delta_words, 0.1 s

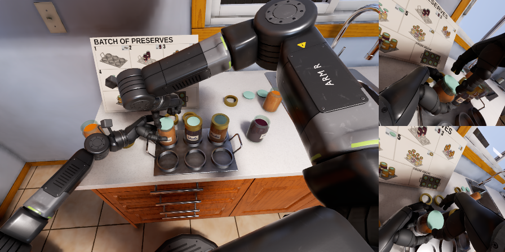R -79 436 403, 0 100 0, 48 0 88, 58, tips 15 9 125, 24 83 126, 7 82 125, -10 42 57, -22 41 51. L -87 495 399, 96 28 -2, -2 0 -100, 61, tips 15 -9 125, 24 -85 125, 6 -85 125, -10 -40 65, -21 -39 59. Base. Head -20 50. Camera 565, 0 76 64, 100 0 0

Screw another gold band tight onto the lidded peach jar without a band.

R right 23 up 7 away 30 ccw 7 open 25t500487500i500515500m500516500r500498508l501498506 L left 1 near 1 close 16t503465493i498516499m499516496r500500497l501500497 B500500500
